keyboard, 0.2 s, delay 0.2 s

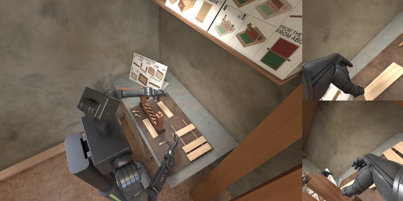R 80 1097 537, -35 -1 94, 94 -2 35, 62, tips 12 2 104, 18 76 106, 3 76 105, -11 77 102, -23 75 92. L 37 1097 897, 13 98 15, -86 18 -48, 43, tips 13 -2 104, 12 -78 107, 5 -36 62, -9 -34 56, -18 -33 50. Base. Camera 1278, -4 78 62, 100 5 0

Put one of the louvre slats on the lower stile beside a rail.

R> x1 L> d22 f32 s25 k2 q1 j2 x1 index 0 3 1
